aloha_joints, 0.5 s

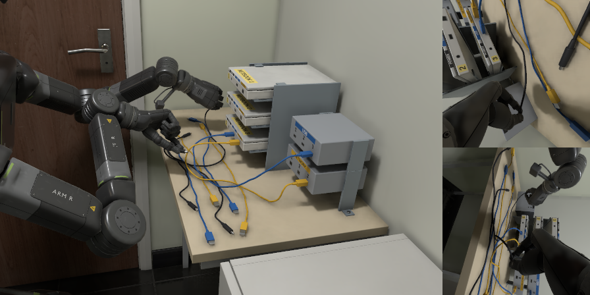R joints 62 3 -64 118 -8 -103 -3, 500 36 89, 65 -45 -62, 62 78 8, 0, tips 13 36 126, 16 55 127, 7 44 65, -10 42 57, -21 41 52. L joints 57 36 -27 95 25 -69 -53, 687 331 79, 60 61 -52, -60 77 22, 0, tips 13 -34 126, 17 -54 126, 6 -44 67, -10 -42 59, -22 -41 53. Torso joints 164. Base. Camera 330 -893 576, 27 85 -46, 96 -28 4
[0.991, 0.626, -0.470, 1.655, 0.445, -1.207, -0.918, 0.00, 0.013, -0.034, 0.126, 0.017, -0.054, 0.126, 0.006, -0.044, 0.067, -0.010, -0.042, 0.059, -0.022, -0.041, 0.053, 1.078, 0.054, -1.126, 2.059, -0.134, -1.806, -0.046, 0.00, 0.013, 0.036, 0.126, 0.016, 0.055, 0.127, 0.007, 0.044, 0.065, -0.010, 0.042, 0.057, -0.021, 0.041, 0.052, 0.164, 0.000, 0.000, 0.000]

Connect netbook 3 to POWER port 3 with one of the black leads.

[1.128, 0.663, -0.533, 1.516, 0.859, -1.205, -1.391, 0.00, 0.015, -0.044, 0.122, 0.017, -0.049, 0.124, 0.006, -0.045, 0.066, -0.010, -0.043, 0.058, -0.021, -0.041, 0.053, 1.161, -0.008, -1.102, 1.838, 0.178, -1.356, -0.249, 0.00, 0.017, 0.051, 0.121, 0.018, 0.042, 0.122, 0.007, 0.045, 0.064, -0.010, 0.042, 0.058, -0.021, 0.042, 0.052, 0.165, 0.000, 0.000, 0.000]
